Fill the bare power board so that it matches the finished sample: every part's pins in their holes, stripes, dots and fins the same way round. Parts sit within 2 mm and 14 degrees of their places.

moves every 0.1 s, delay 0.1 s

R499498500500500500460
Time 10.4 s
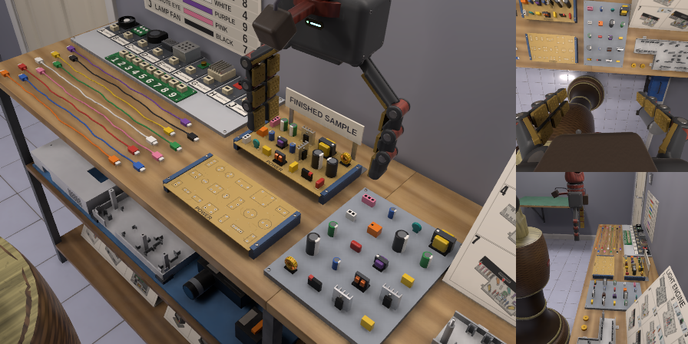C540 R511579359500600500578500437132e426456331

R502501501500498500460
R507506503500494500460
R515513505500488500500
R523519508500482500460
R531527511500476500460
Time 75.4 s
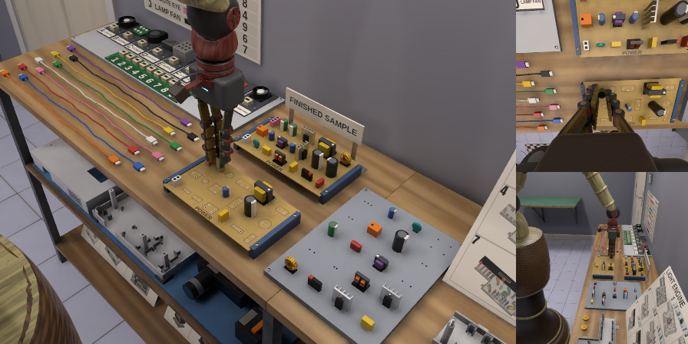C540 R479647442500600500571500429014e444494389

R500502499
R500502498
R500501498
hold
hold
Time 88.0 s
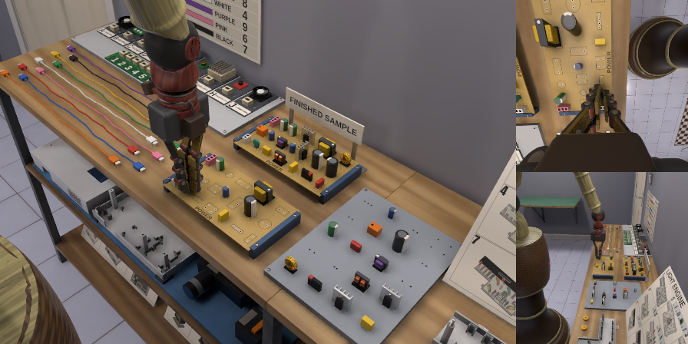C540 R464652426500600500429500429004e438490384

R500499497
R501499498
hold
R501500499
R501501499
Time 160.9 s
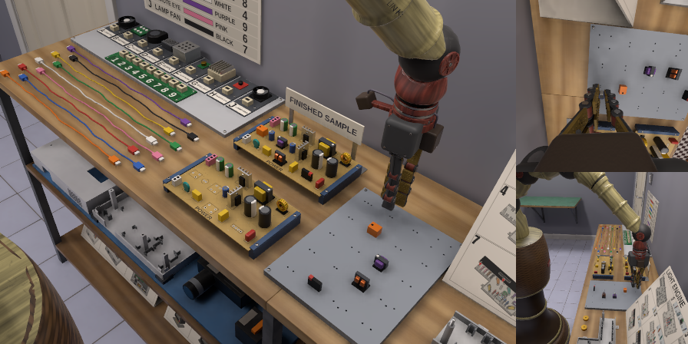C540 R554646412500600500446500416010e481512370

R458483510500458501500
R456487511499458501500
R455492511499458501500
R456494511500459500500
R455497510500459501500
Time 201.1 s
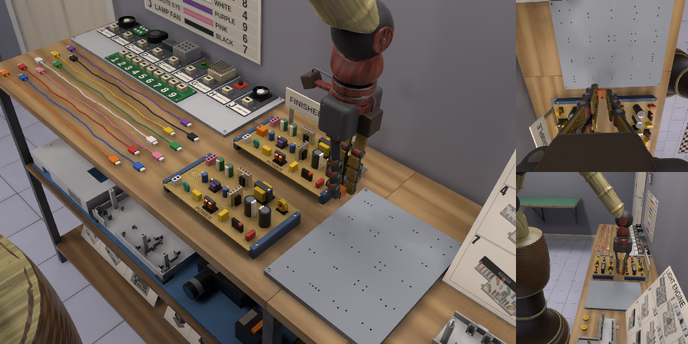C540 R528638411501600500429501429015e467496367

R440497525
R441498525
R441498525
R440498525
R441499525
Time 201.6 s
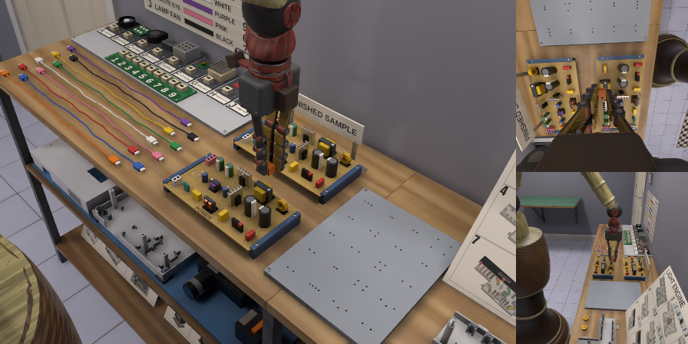C540 R498637424501600500429500429015e451489374

R443500524
R447501522
R454504519
R462510515
R475516510
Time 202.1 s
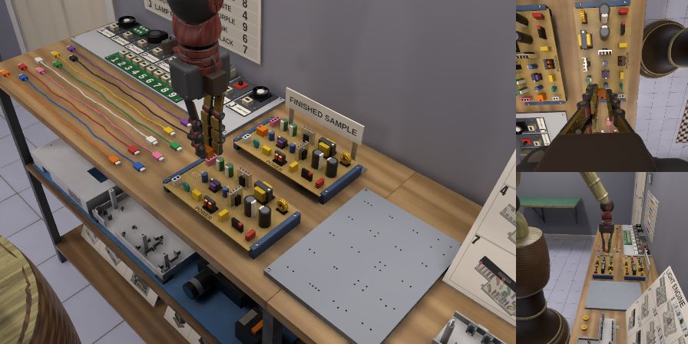C540 R472638436501600500429500429015e437486381

R486519506
R495517501
R498512499
R500505499
hold
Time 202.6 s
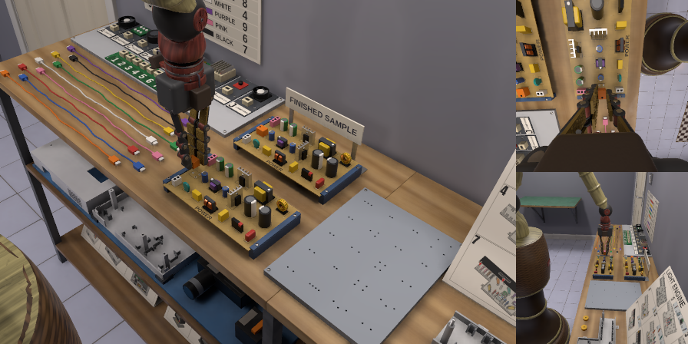C540 R466647439500600500429500429015e436491386

hold
hold
hold
R501499498
R502499498
hold
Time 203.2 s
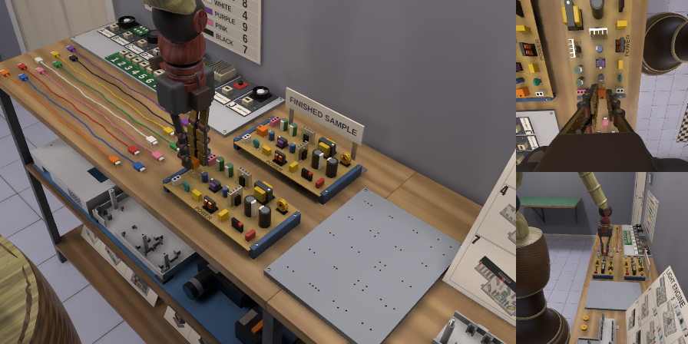C540 R466647439500600500429500429015e436491387

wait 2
R500499498
R500502498
R501504498
R501505499
R500504499
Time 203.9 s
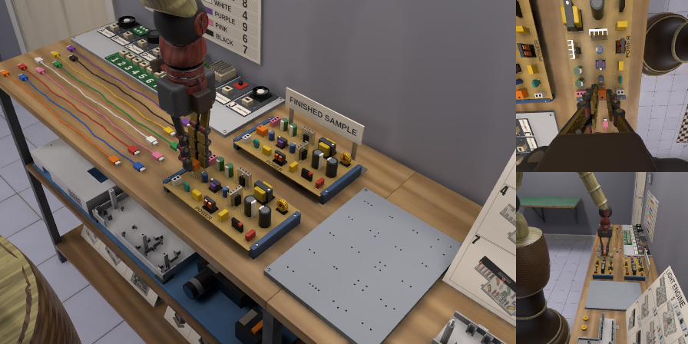C540 R467648438500600500429500429015e437492387

R500503499
R500502499
R500502499
R500503498
R500503499
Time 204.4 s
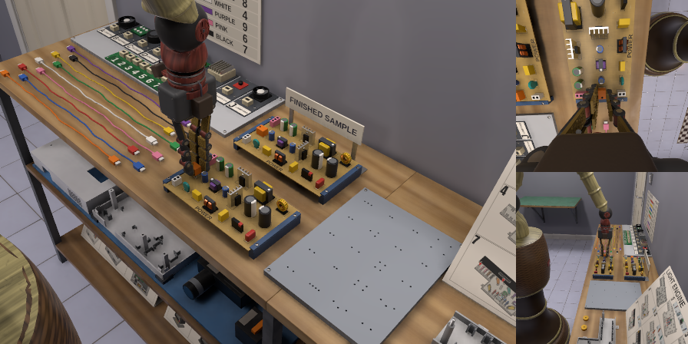C540 R467651439500600500429500429015e438494388

hold
hold
hold
R500499498500500500510
R500498498500500500507
hold
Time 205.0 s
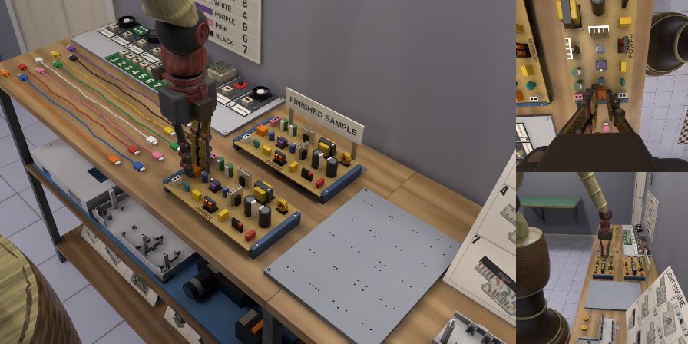C540 R467652439500600500429500429015e438495389

hold
hold
hold
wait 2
R500491499
R500483499
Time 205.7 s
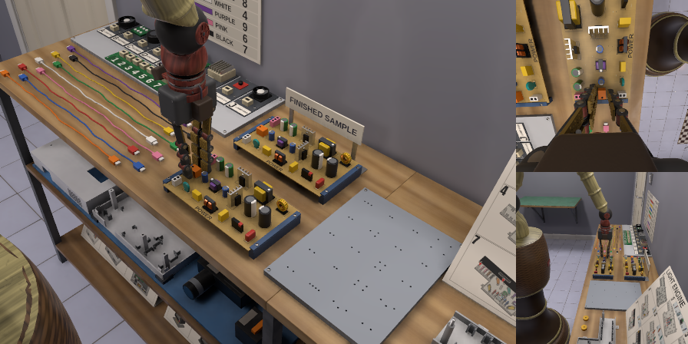C540 R467652438500600500429500429022e438495389

R500471499
R502464497500500500540
R507456493500500500540
R512454488500500500540
R516456485500500500540
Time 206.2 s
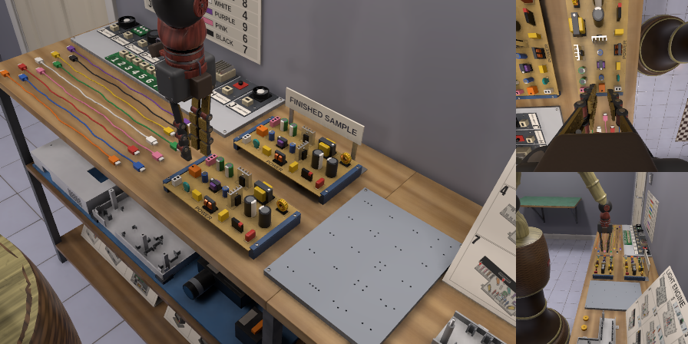C540 R468638437500600500429500429022e435486382

R517462483499500500540
R515469485499500501540
R513477487499500501540
R510483491500500500540
R507488493500500500540
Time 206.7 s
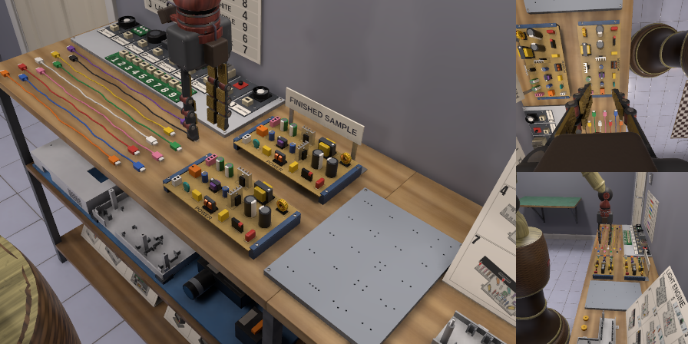C540 R475621430500600500429500429048e433476370

R503493496499500500540
R501497498499500500540
R500499499500500500540
R500499498500500500540
R500498498500500500540
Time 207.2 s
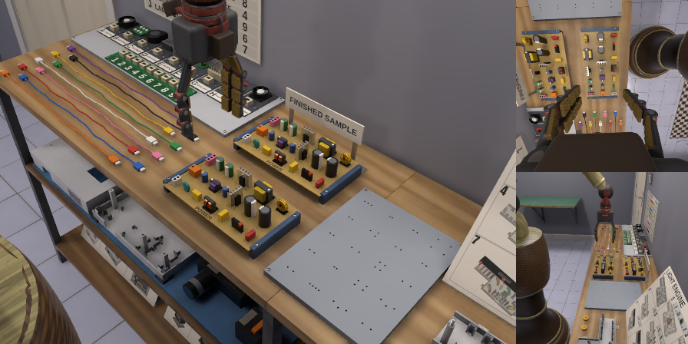C540 R477618429500600500429500429092e433475369

hold
hold
hold
hold
hold
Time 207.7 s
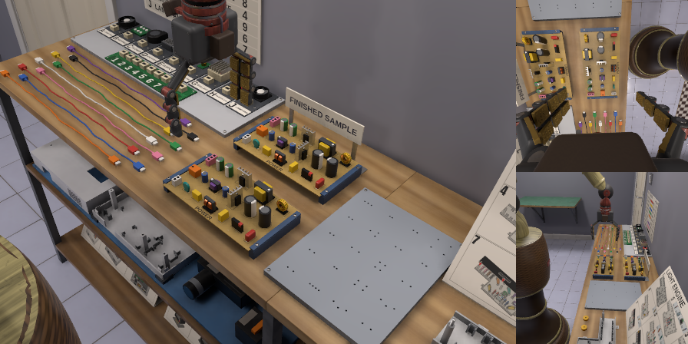C540 R477618429500600500429500429132e433474369

hold
hold
hold
hold
hold
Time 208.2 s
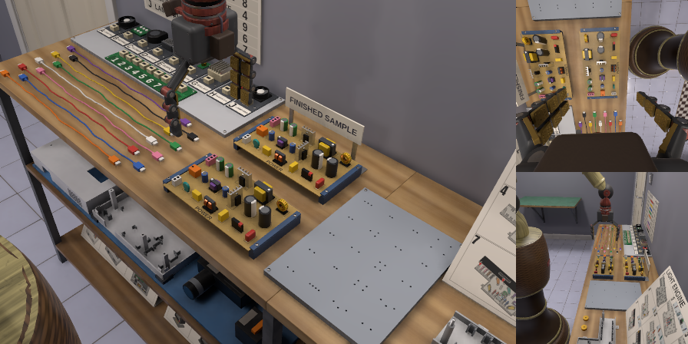C540 R477618429500600500429500429132e433475369

hold
hold
hold
hold
hold
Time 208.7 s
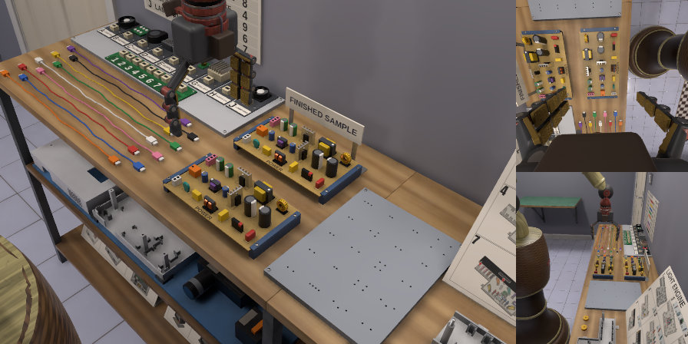C540 R477618429500600500429500429132e433475369

done
